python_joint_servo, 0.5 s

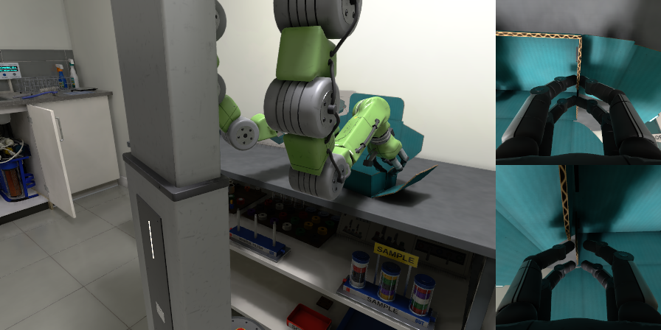R joints -14 -12 29 96 145 88 77, 572 -116 75, 64 0 -77, 0 100 0, 12, tips 18 -13 146, 18 15 146, -18 12 146, -18 -12 146. L joints -14 0 25 93 130 128 58, 532 102 70, 29 0 -96, -2 100 0, 0, tips 18 5 146, 18 -7 147, -18 -7 146, -18 2 142. Torso joints 713. Base. Camera -358 -582 421, 57 75 -34, 80 -61 0
right.servo_j([-0.242, -0.210, 0.500, 1.678, 2.527, 1.543, 1.351])
right.gripper.move(0.012)
right.move_thumb(0.018, -0.013, 0.146)
right.move_index(0.018, 0.015, 0.146)
right.move_middle(-0.018, 0.012, 0.146)
right.move_ring(-0.018, -0.012, 0.146)
left.servo_j([-0.248, 0.008, 0.436, 1.629, 2.268, 2.234, 1.011])
left.gripper.move(0.000)
left.move_thumb(0.018, 0.005, 0.146)
left.move_index(0.018, -0.007, 0.147)
left.move_middle(-0.018, -0.007, 0.146)
left.move_ring(-0.018, 0.002, 0.142)
torso.move(0.713)
base.move(0.000, 0.000, 0.000)

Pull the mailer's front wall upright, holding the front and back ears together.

right.servo_j([-0.187, -0.043, 0.628, 1.409, 2.372, 2.098, 1.020])
right.gripper.move(0.024)
right.move_thumb(0.019, -0.020, 0.147)
right.move_index(0.018, 0.021, 0.146)
right.move_middle(-0.018, 0.019, 0.147)
right.move_ring(-0.018, -0.020, 0.146)
left.servo_j([-0.246, 0.016, 0.426, 1.611, 2.273, 2.230, 1.013])
left.move_thumb(0.018, -0.021, 0.129)
left.move_index(0.018, 0.031, 0.120)
left.move_middle(-0.018, 0.029, 0.121)
left.move_ring(-0.018, -0.028, 0.123)
